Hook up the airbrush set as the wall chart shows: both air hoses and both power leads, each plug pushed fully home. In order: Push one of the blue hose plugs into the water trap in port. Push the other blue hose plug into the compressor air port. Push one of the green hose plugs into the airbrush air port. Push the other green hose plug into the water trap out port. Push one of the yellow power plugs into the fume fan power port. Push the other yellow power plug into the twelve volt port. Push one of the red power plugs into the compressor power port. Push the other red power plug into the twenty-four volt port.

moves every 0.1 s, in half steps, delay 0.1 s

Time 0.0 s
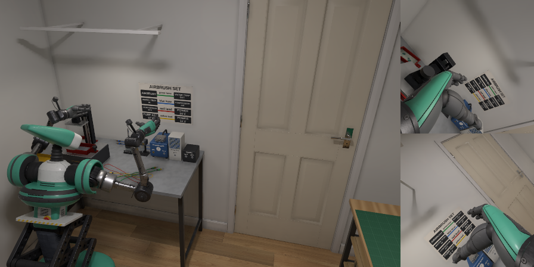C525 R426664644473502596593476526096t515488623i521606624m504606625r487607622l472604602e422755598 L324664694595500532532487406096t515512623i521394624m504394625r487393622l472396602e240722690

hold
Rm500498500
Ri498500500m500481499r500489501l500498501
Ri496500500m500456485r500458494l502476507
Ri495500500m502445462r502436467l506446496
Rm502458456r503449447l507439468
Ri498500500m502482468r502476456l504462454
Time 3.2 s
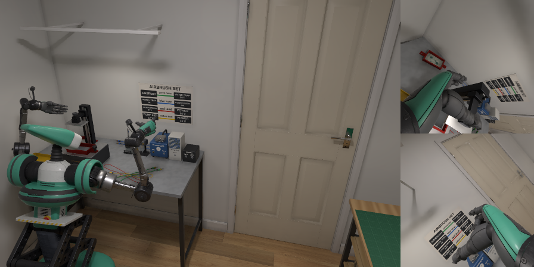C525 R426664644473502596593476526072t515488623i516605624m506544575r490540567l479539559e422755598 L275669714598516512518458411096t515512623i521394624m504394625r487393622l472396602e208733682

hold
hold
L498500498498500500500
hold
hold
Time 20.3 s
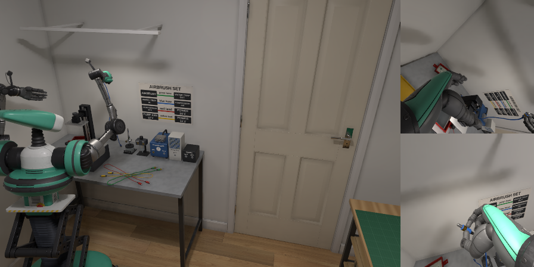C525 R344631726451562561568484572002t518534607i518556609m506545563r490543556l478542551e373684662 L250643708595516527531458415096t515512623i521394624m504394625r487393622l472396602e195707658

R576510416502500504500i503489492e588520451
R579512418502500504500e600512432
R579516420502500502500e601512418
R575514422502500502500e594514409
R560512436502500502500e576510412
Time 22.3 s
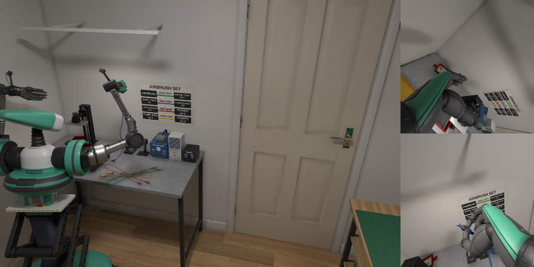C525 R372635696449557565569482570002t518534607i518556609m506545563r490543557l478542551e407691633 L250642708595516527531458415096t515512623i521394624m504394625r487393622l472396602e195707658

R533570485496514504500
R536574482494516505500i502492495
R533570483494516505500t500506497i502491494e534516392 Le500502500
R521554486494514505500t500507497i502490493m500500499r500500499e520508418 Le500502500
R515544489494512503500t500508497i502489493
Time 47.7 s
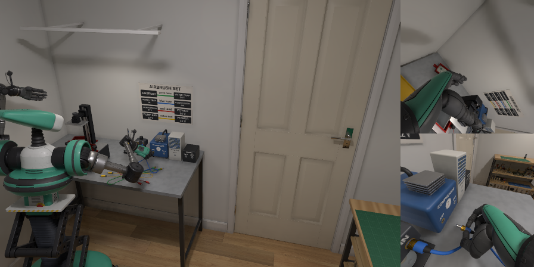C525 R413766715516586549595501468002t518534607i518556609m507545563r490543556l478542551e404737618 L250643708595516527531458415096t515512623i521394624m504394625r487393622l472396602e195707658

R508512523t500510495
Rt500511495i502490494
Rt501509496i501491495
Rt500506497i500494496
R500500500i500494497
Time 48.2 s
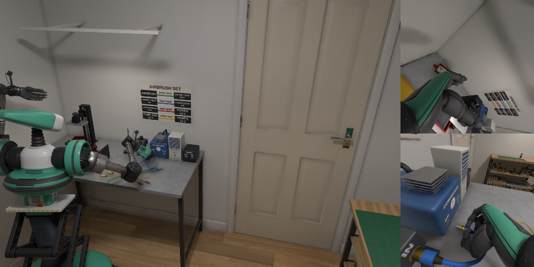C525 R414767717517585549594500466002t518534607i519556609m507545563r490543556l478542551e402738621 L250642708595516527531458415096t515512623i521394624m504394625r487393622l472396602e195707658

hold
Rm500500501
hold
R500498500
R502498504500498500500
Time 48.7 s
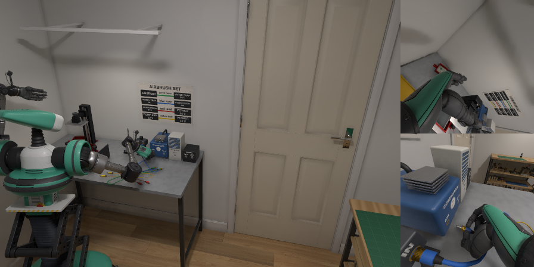C525 R414768717517585549594500466002t517534607i518556609m507545563r490543556l478542551e402738621 L250642708595516527531458415096t515512623i521394624m504394625r487393622l472396602e195707658

R505496508500496500500
R507496509498494500500
R507496507498494500500
R505496508498494500500
R505496508500494500500
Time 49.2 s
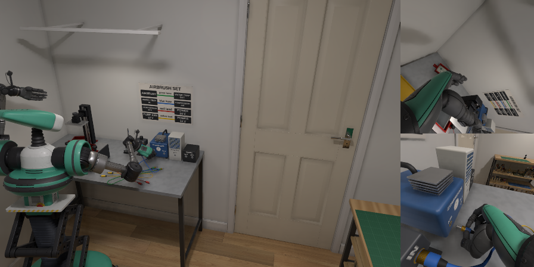C525 R415767720515586549596500471002t517534607i518556609m507545564r490543556l478542551e402738622 L250642708595516527531458415096t515512623i521394624m504394625r487393622l472396602e195707658

R505496510500494500500
R505496510500496500500
R503498510
R503500510
R503498510e501494508
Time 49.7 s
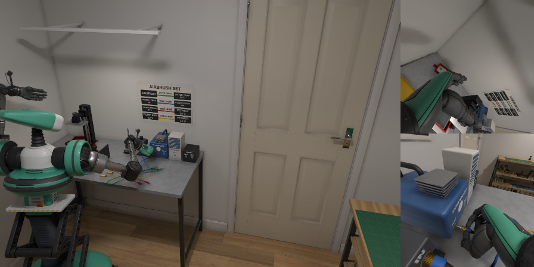C525 R416766722513586549596500473002t517534607i518556609m507545564r490543556l478542551e402737623 L250642708595516527531458415096t515512623i521394624m504394625r487393622l472396602e195707658

R503498510
R503498508
R503498508
R503498506500498500500
Ri501493496
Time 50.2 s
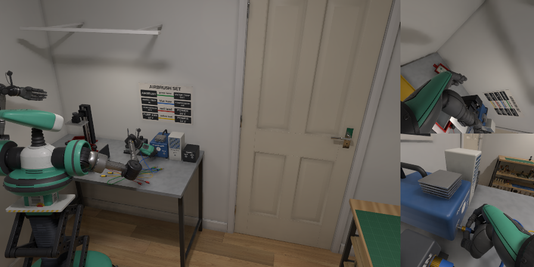C525 R417766724513586549596500473002t517534607i518556609m507545564r490543556l478542551e401737624 L250642708595516527531458415096t515512623i521394624m504394625r487393622l472396602e195707658

R500500502500500500500t502507497i502492495m500500499
Rt502508496i502491494
Rt502511495i502489493
R503500506t502517491i503484489
R503500510t503518490
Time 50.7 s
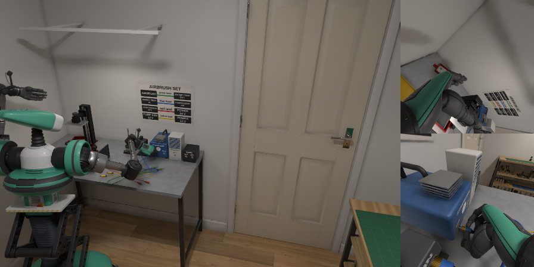C525 R417766724513586549597500474002t517534607i518556609m507545563r490543556l478542551e401737625 L250642708595516527531458415096t515512623i521394624m504394625r487393622l472396602e195707658

R503500514i504483488
R503500514
R504498516
R504498516
R504498518
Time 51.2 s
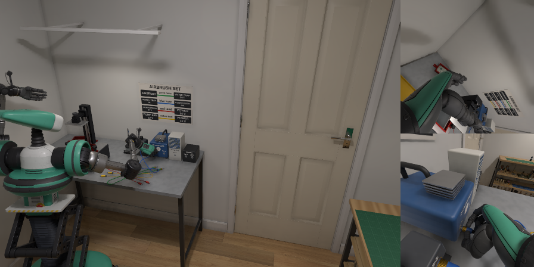C525 R417766726513587548596500474001t515534606i518556609m507545563r490543556l478542551e400737626 L250642708595515527531458415096t515512623i521394624m504394625r487393622l472396602e195707658

R504498520
R506498520
R506498520
hold
R503496512
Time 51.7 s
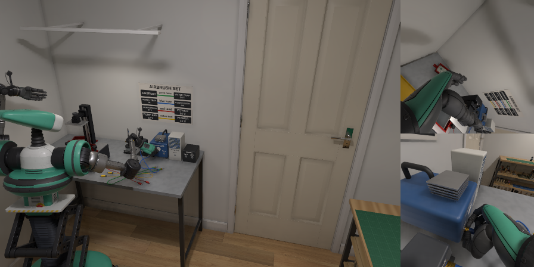C525 R418767728513587548596500474001t514535606i518556609m507545563r490543556l478542551e399737628 L250642708595515527531458415096t515512623i521394624m504394625r487393622l472396602e195707658

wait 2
R501496506
R500496502
R500496498
R499496494t507517491
R499496494
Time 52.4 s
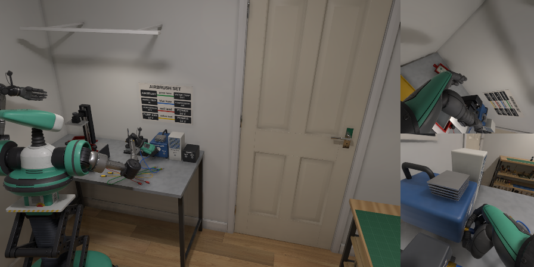C525 R418767728513586549597500474001t514535606i518556609m507545563r490543556l478542551e399737628 L251642708595516527531458415096t515512623i521394624m504394625r487393622l472396602e195707658

hold
hold
R500496498t504513493i503487491 L516496482500510500500
R500496500t501505498i501495497 L535492465500520500500
Rt500499500i500501500 L555490446500528500500
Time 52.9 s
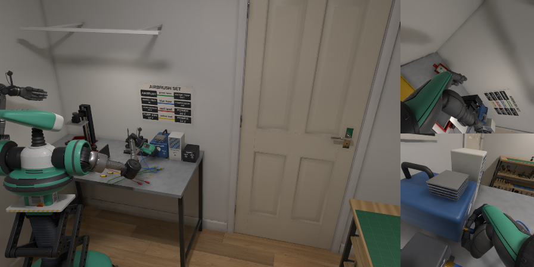C525 R418767728513586549597500474001t516534607i518556609m507545563r490543556l478542551e399737628 L252642707596516525529458414096t515512623i521394624m504394625r487393622l472396602e196707658

R499492494 L566488435500532500500e507488505
R496482482t500498501i500502500 L572488433500534500500e507486505
R493470467t500497500i500503500 L570488433500536500500
R485454451t500494500i499507499m500499502r500499501l500499501 L572488433500536500500
R478448438t501492500i499510499m500499505r500497503l500500503 L568490435500534500500
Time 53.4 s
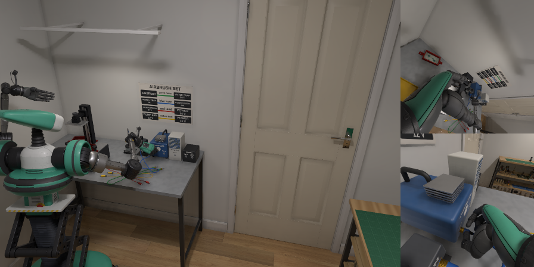C525 R417763724513586549596500474005t516532607i518558609m507545563r490543556l478542551e401736625 L268640690599516497504458409096t515512623i521394624m504394625r487393622l472396602e200704661

R469454427t501496500i499507499m500498507r500498506l500499504e534472455 L553490449500526500500
R460468423t501499499m500499507l501497504 L537494464500520500500
R463478433m500500506r500500503l501498504 L518496482
R471484451r500500502l501499504
R483492473m500500503r500500502
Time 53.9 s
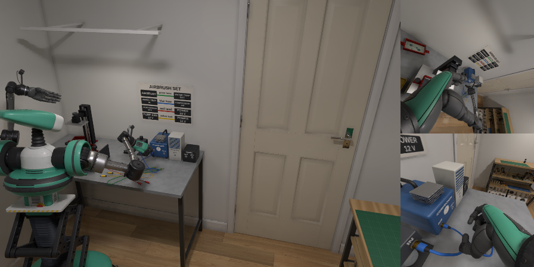C525 R409752707514586549597500474014t517526606i517567608m507543571r490540562l478539556e409730614 L281638678596516476485458411096t515512623i521394624m504394625r487393622l472396602e208703664

Rr500500502
Rr500500502l500500501 L500500500
Rr500500502
hold
B494495500
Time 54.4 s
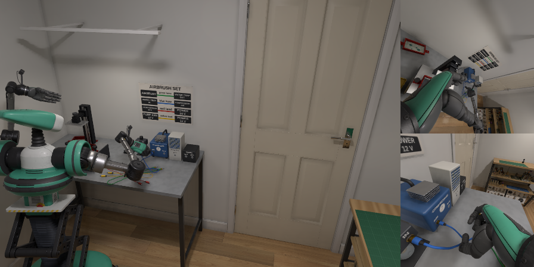C525 R407752704513586549597500474014t517526606i517567608m507543574r490540565l479539559e410730612 L281638678596516476485458411096t515512623i521394624m504394625r487393622l472396602e208703664

B484487500
B474480500
B469475500
B467474500
B470476501
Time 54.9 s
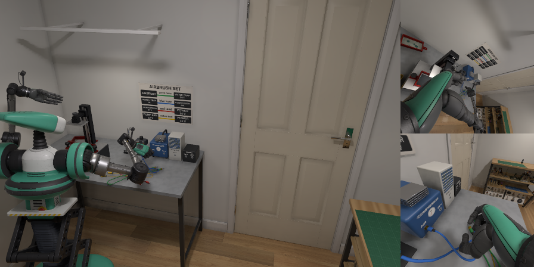C525 R414751695513586549597500474014t517526606i517567608m507543574r490540566l478539559e417730603 L288638669596516476485458411096t515512623i521394624m504394625r487393622l472396602e215703655

B478483501
B489491500
hold
hold
hold
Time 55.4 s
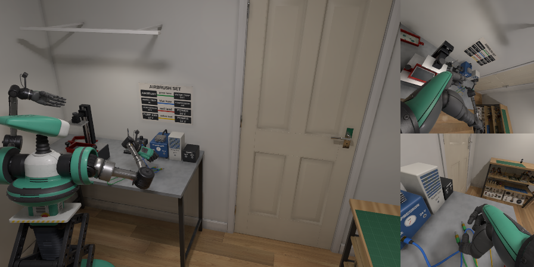C525 R422752685513586549597500474014t517526606i517567608m507543574r490540566l478539559e425730594 L296638659596516477485458411096t515512623i521394624m504394625r487393622l472396602e223703646

hold
hold
hold
hold
R500484524495502492500
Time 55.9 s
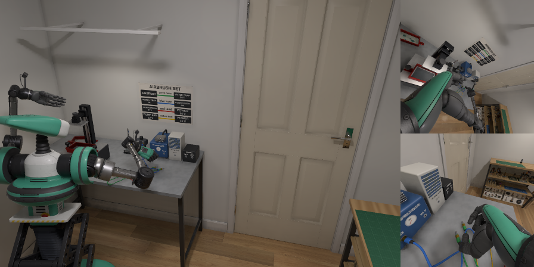C525 R422752685513586549597500474014t517526606i517567608m507543574r490540566l478539559e425730594 L296638659596516477485458411096t515512623i521394624m504394625r487393622l472396602e223703646

R505470548491502485500
R513462575488502479500
R525470588490504477500
R539492589496510476500
R550516578502516480500
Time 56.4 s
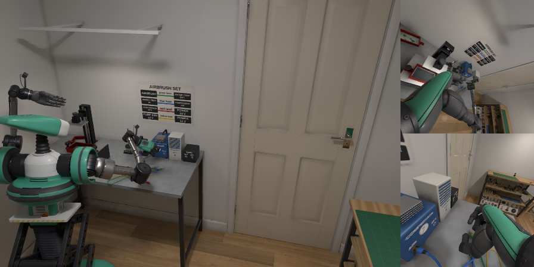C525 R425745699525588541595485472014t517526606i517567608m507543574r490540566l478539559e417731610 L296638660596516477485458411096t515512623i521394624m504394625r487393622l472396602e223702646

R541526548505524485500
R526524518507532491500
R510520495510536495500
R499512488510534497500e456524526
R489498493510528499500e420558528
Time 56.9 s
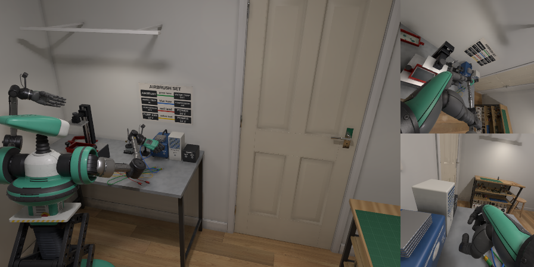C525 R434750709544583535584476451014t517526606i517567608m507543574r490540566l478539559e407733623 L296638660596516477485458411096t515512623i521394624m504394625r487393622l472396602e223703646

R496508482506526501500e396576522
R501518474500526502500e421554514
R500514474502526502500e443526514
R495506472506532501500e434518520
R491508469506536503500e418514524
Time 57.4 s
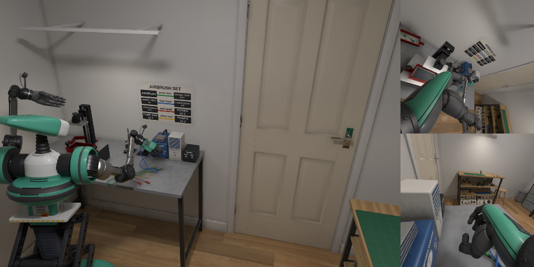C525 R433752704550582528570480431014t517526606i517567608m507543574r490540566l478539559e388745628 L295638660596516477485458411096t515512623i521394624m504394625r487393622l472396602e223703646

R487510467504538504500e418506526
R487510467506538501500e426496523
R489514465506538501500e434490522
R491516465506538503500e442484522
R491522467504538504500e452482521
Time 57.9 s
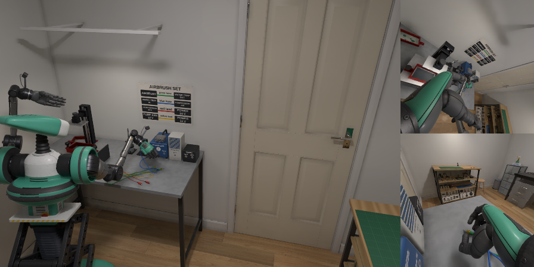C525 R430755694555582514542487410014t517526606i517567608m507543574r490540566l478539559e366746635 L295638660596516477485458411096t515512623i521394624m504394625r487393622l472396602e223703646

R491530469504538504500e462480518
R495544470506538503500e473484515
R500550474504530502500e489490507
R504550483502520502500
R505536491
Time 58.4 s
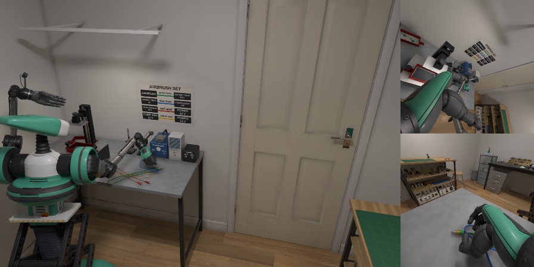C525 R428765687555583502515492401014t517526606i517567608m507543574r490540566l478539559e360743638 L295638660596516477485458411096t515512623i521394624m504394625r487393622l472396602e223703646

R504518498500504500500
hold
R500498500
hold
R502502500
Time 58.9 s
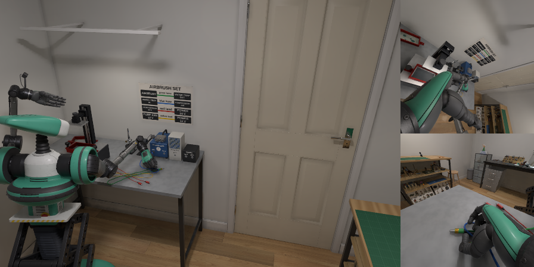C525 R429769686555583499510492401014t517526606i517567608m507543574r490540566l478539559e361742638 L295638660596516477485458411096t515512623i521394624m504394625r487393622l472396602e223703646

R506504499
R508506499
R510506499
R510506499
R510506499502500502500
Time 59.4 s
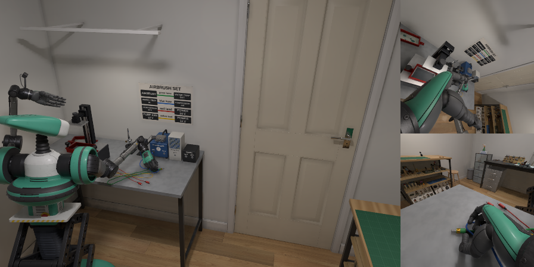C525 R431771686555583499510492401014t517526606i517567608m507543574r490540566l478539559e362742638 L295638660596516477485458411096t515512623i521394624m504394625r487393622l472396602e223703646

R510506499
R510506499
R508508499
R506508499
R506508499
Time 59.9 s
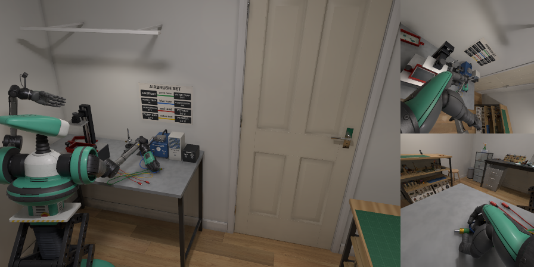C525 R433773686554584500510493401014t517526606i517567608m507543574r490540566l478539559e363742638 L295638660596516477485458411096t515512623i521394624m504394625r487393622l472396602e223703646

R506510499
R506510499
R504510500
R502510500
R500512500
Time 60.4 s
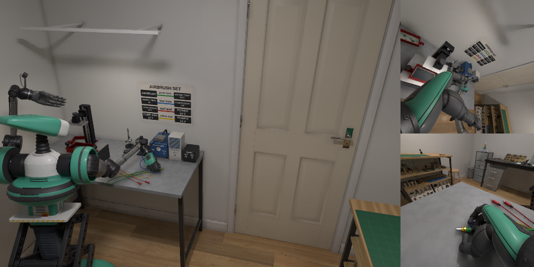C525 R434776686554584500510493401014t517526606i517567608m507543574r490540566l478539559e365742638 L295638660596516477485458411096t515512623i521394624m504394625r487393622l472396602e223703646

R500498500
R502496500
hold
Rl501500500
hold
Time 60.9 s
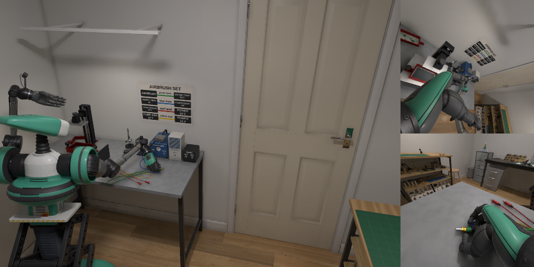C525 R434776686554584500510493401014t517526606i517567608m507543574r490540566l479539559e365742638 L295638660596516477485458411096t515512623i521394624m504394625r487393622l472396602e223703646

hold
hold
R500500500496500502500
R500500498493500509500
R500498500489500513500
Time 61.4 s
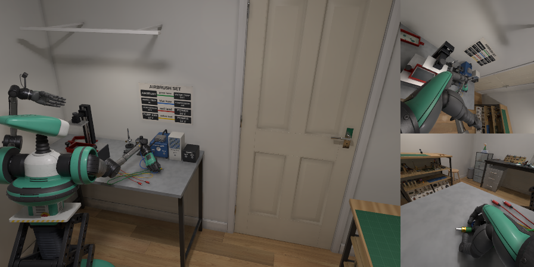C525 R434776685552586498511491401014t517526606i517567608m507543574r490540566l479539559e366741638 L295638660596516477485458411096t515512623i521394624m504394625r487393622l472396602e223703646

R500498502489500513500
R502500500493500511500
R500504500497500506500
R500508500
R500510500
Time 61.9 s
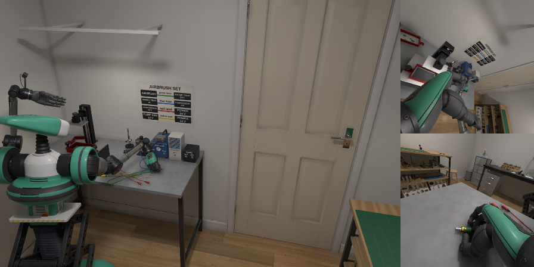C525 R434776685545589493512486402014t517526606i517567608m507543574r490540566l479539559e369737640 L295638660596516477485458411096t515512623i521394624m504394625r487393622l472396602e223703646

R500500500
Rt500500501m499501500
hold
hold
hold
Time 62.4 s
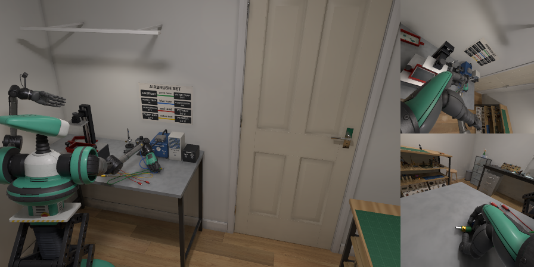C525 R434777686545589493512486402014t517527606i517567608m506544574r490540566l479539559e369737640 L295638660596516477485458411096t515512623i521394624m504394625r487393622l472396602e223703646

hold
hold
Rt499500501
Rt500505500i501495500
hold
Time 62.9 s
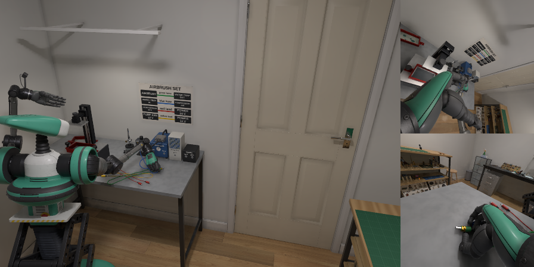C525 R434776686545589493512486402013t517527606i517567608m506544574r490540566l479539559e369737640 L295638660596516477485458411096t515512623i521394624m504394625r487393622l472396602e223703646

Ri500495500
Ri500495500
Rt500501500i501495500
Rt500502500i501494500
Rt500503500i501494499
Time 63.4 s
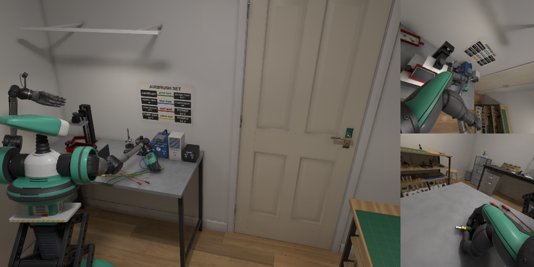C525 R434777686545589493512486402004t518532606i519559608m506544574r490540566l479539559e369737640 L295638660596516477485458411096t515512623i521394624m504394625r487393622l472396602e223703646

Rt500499500i500499499
Rt500504498i500495497m500500499r500500499l500500499
R500502498t500508496i501492496m501500497r500500497l500500497
Rt501510495i502490495
R500502500m500500497r500500497l501500497
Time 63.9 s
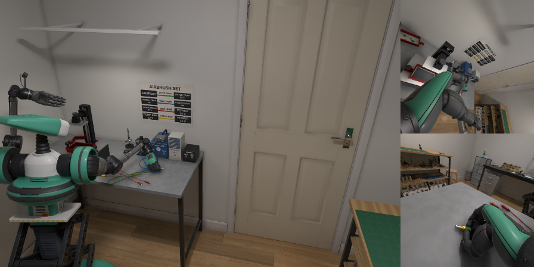C525 R434777685545589493512486402002t518534606i519556608m506544572r490540564l479539558e369737640 L295638660596516477485458411096t515512623i521394624m504394625r487393622l472396602e223703646

R500502500t501510495m500500497r500500497l501501497
R500502500t500508497i501492496m500500497
Rt500507497m500500497r500500497l500500498
Rt499506497i500494497m500500497r500501497l500500498
Ri500493496m500500497l500500498
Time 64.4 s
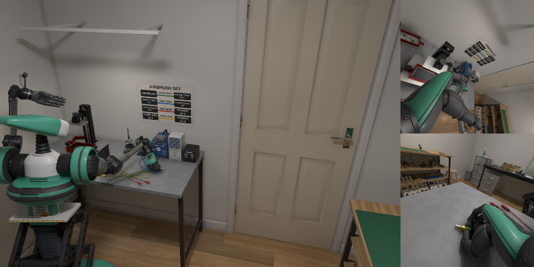C525 R434777685545589493511486402001t519534606i520556608m506544568r490540560l479540554e369737640 L295638659596516477485458411096t515512623i521394624m504394625r487393622l472396602e223703646

Rt500508496i501492496m500500497r500501498l500501498
Rt500509496i502491495m500500497
Rt500510495i502490495m500501498r499501498
Rm500501498l500501499
R502498498r499501499
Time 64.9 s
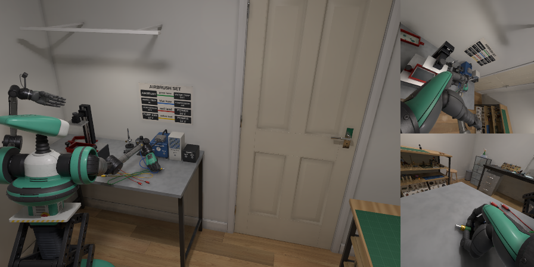C525 R434777685545589493511486402001t518534606i519556608m506545563r490542557l479541552e369737640 L295638659596516477485458411096t515512623i521394624m504394625r487393622l472396602e223703646

R503474494502498502500
R513448487504492504500
R531436463511484505500t500507497i501493496r500501499
R547442443517476506500t500506497
R537456446517470510500t500507497
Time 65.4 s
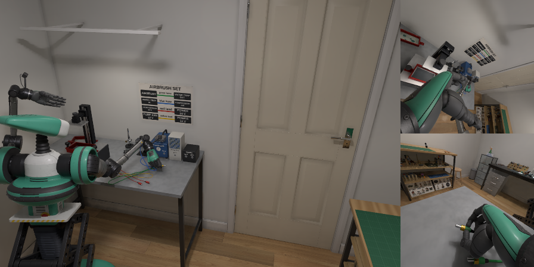C525 R438767681542591502520493402002t518534607i519556608m506545562r490542556l478541551e366742638 L295638660596516476485458411096t515512623i521394624m504394625r487393622l472396602e223702646

R513468469513466513500t500508496i502492495r500501500
R485474493507466513500t500509496i502491495
R465474511503466514500t500510495i502490494
R450474525501464514500e485506495
R441474534501464514500t500509495i501491495e493506495
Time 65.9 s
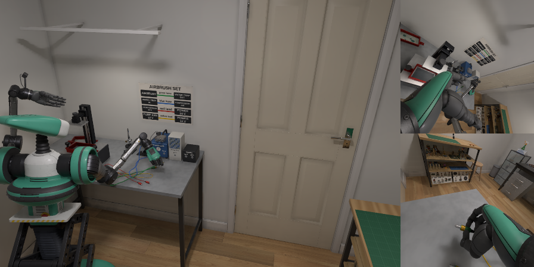C525 R436759678527594521549506413002t518534607i519556608m506545562r490543556l478541551e362750632 L295638660596516477485458411096t515512623i521394624m504394625r487393622l472396602e223703646

R433474539501464514500t500508496i501492496e492500501
R426476543502464516500i502492495e475490508
R418476546502464518500i502492496e457480516
R410478549504466518500t500504498i501495498e445474517
R406480547508472517500i500495497e443476514
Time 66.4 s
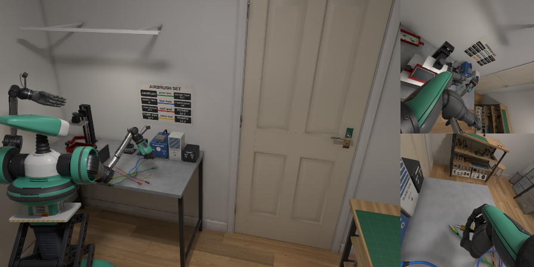C525 R416753689505596528573515433002t518534607i520556608m506545562r490543556l478541551e356749633 L296638660596516477485458411096t515512623i521394624m504394625r487393622l472396602e223702646

R404484547510476517500m500500501e445476509
R402488546512478517500e446478505
R400490546514482517500e450480501
R400494544514486519500e456486498
R400496542514488519500e463488495
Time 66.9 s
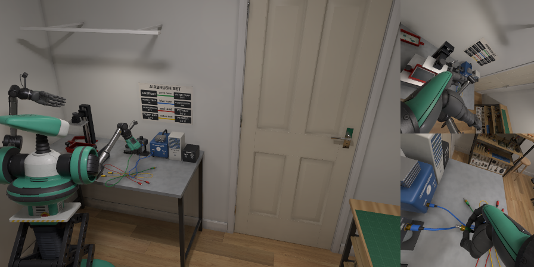C525 R390750702485592536581533451002t518534607i519556608m506545563r490543556l478541551e342743635 L295638660596516477485458411096t515512623i521394624m504394625r487393622l472396602e223703646

R402498546514488517500t499505497r500500501e473494495
R404500551516488517500t499506497i501494497e488498497
R413506561516488517500t500507496i502493496e506500503
R428510567513490515500t500508496i501492496r500500499e521498510
R456514563509492511500t501509496i502491495e532494515
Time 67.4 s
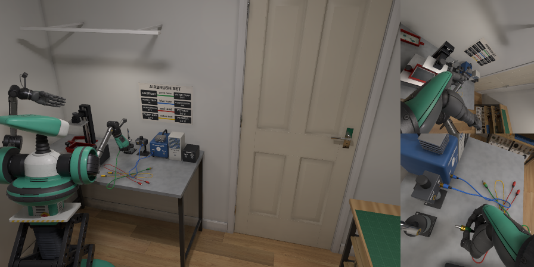C525 R364750717468583545579550465002t518534607i519556608m506545563r490543557l478541551e337741634 L295638660596516477485458411096t515512623i521394624m504394625r487393622l472396602e223703646

R483516550507494507500t501510495i502490494m500500499e532494515
R499508528e521496510
hold
R502500500t500509495i500491495
Rt500506497i499494497
